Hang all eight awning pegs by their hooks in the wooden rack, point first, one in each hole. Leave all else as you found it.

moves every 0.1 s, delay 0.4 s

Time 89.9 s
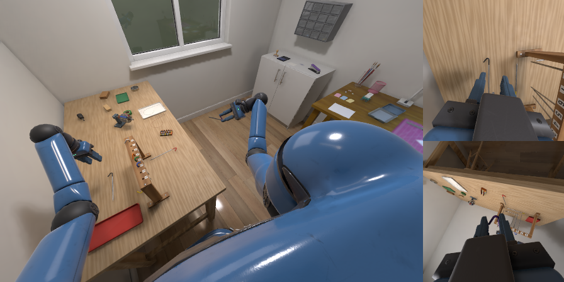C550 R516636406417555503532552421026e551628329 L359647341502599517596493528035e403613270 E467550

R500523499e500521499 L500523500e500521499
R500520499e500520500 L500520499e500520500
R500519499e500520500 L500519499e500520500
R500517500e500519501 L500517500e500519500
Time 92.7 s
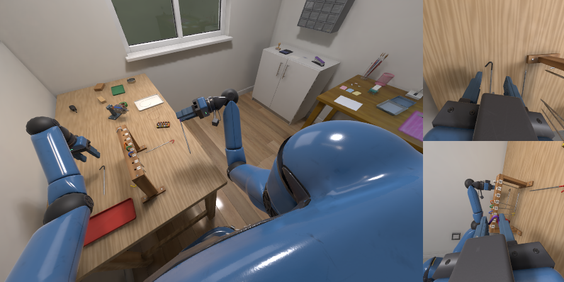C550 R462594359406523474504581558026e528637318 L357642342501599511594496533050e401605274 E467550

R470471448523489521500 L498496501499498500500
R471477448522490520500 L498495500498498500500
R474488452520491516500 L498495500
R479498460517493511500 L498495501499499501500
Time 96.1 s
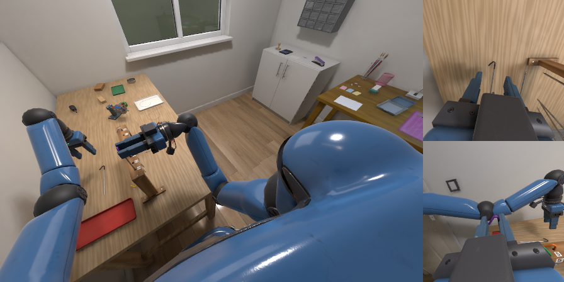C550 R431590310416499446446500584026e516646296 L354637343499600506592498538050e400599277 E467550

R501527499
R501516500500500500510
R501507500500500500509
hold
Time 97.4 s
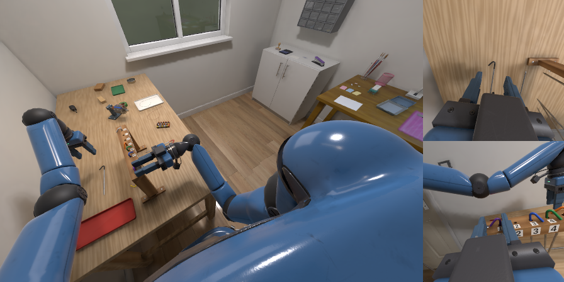C550 R431614310416500446446500584035e524650286 L354637343499600506592499538050e400599277 E467550

R502508539485512473500 L500503500
R499514539484514471500 L500503499499499500500
R498517537483516471500 L500502499
R498519535483518472500 L499501499
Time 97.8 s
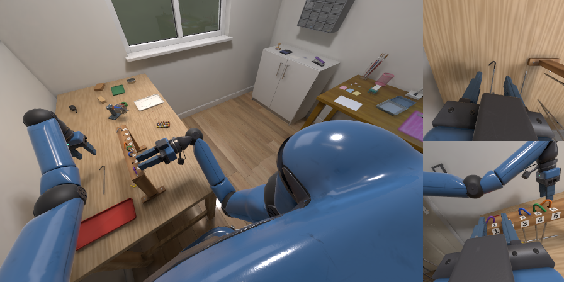C550 R433613320413511451454519587035e522648292 L354638343499600505592499539050e400598277 E467550

R498519534483520474500 L500502499499500499500
R498518533483521475500 L500502499499499499500
R498517532483523476500 L500502499499499500500
R498516531484524478500 L500502499
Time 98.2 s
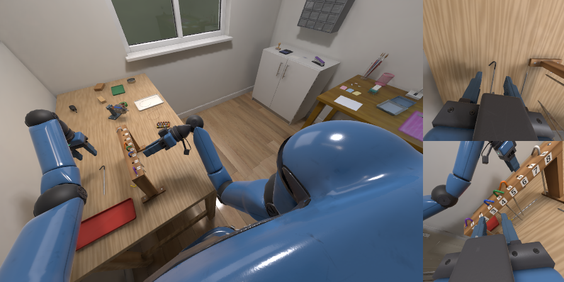C550 R433621337414538466491555583035e518644301 L354639343499600504592499540050e400598277 E467550

R500515530485526479500 L500502499
R501514529485528480500 L500502499499499500500
R502513529486529481500
R503512529487529482500 L500501500
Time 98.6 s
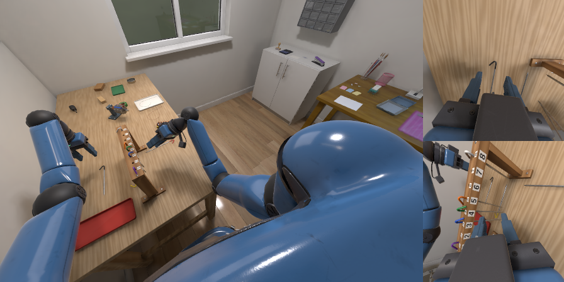C550 R432628351423561480539569561035e513639308 L354641342500600503591499541050e400598277 E467550

R504512528488531484500 L500502500
R505510527490532485500 L500502499499499500500
R506509525492531486500 L500501499
R507507523493530487500 L500501500
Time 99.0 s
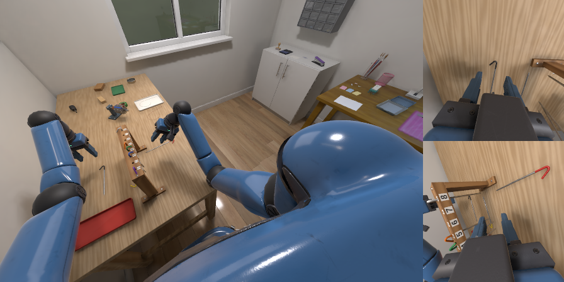C550 R433635364439579495577561519035e507634313 L354641342500600502591500541050e400597277 E467550

R506505517496523491500
R504503510498515495500
R502501504499507497500 L500500499
R500500501500502499500
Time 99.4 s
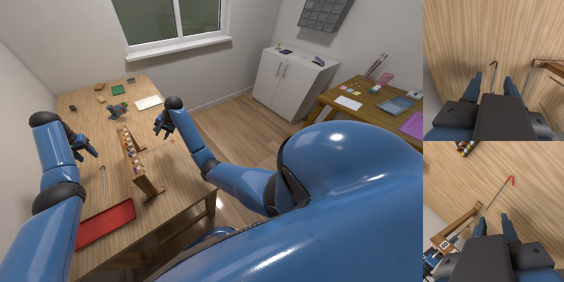C550 R436639376458591508586542471035e501628317 L354642342500600501591500542050e400597277 E467550

R500500500
hold
hold
R500505499e500506500 L501505500e499503501
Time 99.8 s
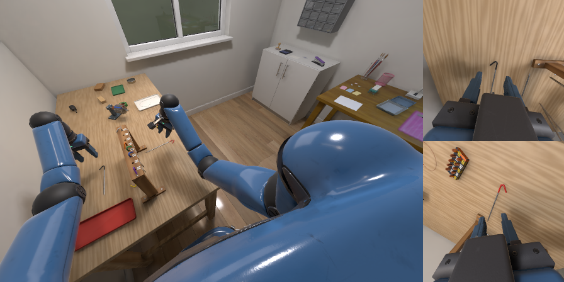C550 R437640379464593511583537458035e500626318 L354643342500600501591500542050e400597277 E467550

R500513499e500514500 L500513500e499511501
R500519500e500520500 L500519500e499517501
R500520501e500520500 L500520500e500519500
R500516500e500518501 L500516500500500500500e500517501
R500508499e499511501 L500508500e499510501
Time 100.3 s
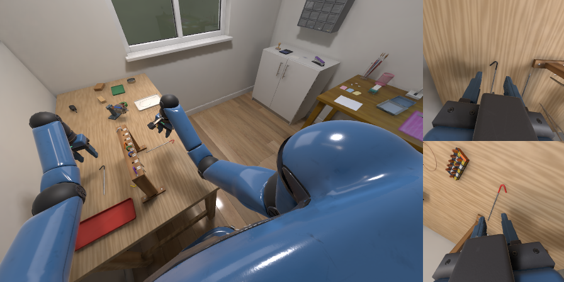C550 R437640379464593511583537458035e500628318 L354643342500600501591500542050e400598277 E467550

hold
hold
hold
hold
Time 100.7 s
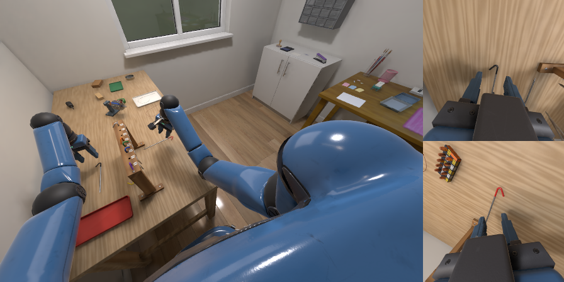C550 R437640379464593511583537458035e500627318 L354643342500600500591500542050e400597277 E467550

R501501504499504499515
R503502508498510497500 L501499499
R504502513498518496500 L501498499
R505502516498524495500 L501498499
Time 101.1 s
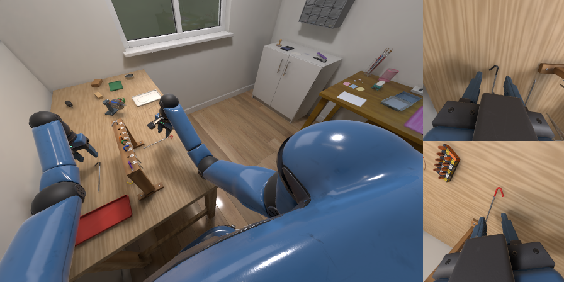C550 R437640379464593511583537458035e500626318 L354642342500600501591500542050e400597278 E467550

R507502517498526494500 L500498499499499500500
R507502516498524495500
R504503511499516497500 L500501500
R503504506500509498500 L501503500
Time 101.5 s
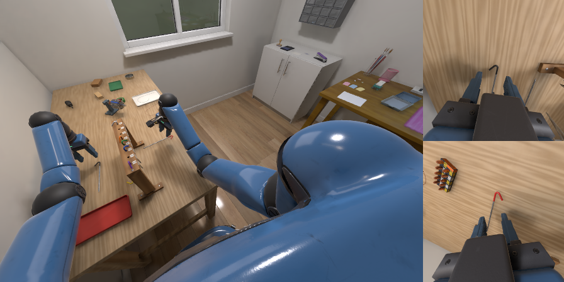C550 R438641383471595515574532441042e498624320 L354642342500600501591500542050e400597277 E467550

hold
hold
R500500500
L500500499
